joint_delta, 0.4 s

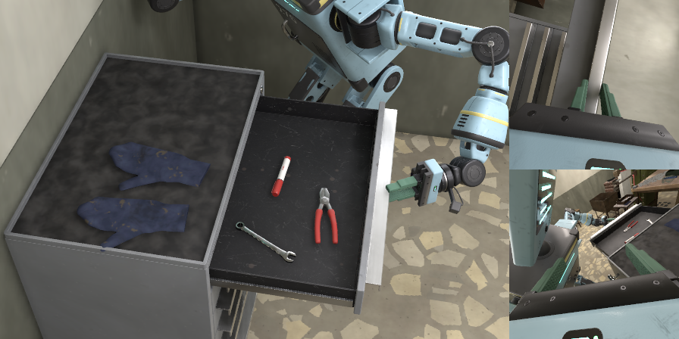R joints 101 13 -8 98 -61 103 -5, 409 -93 394, -36 89 -29, 93 32 -18, 110. L joints 100 122 -119 97 -137 -60 124, 294 633 64, 97 -24 0, 0 0 100, 24. Torso joints 366. Camera 1243 1471 1382, -39 -59 -71, -83 56 -1

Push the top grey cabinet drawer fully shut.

R502499499497499500499500 L523482519590535610450476 T499
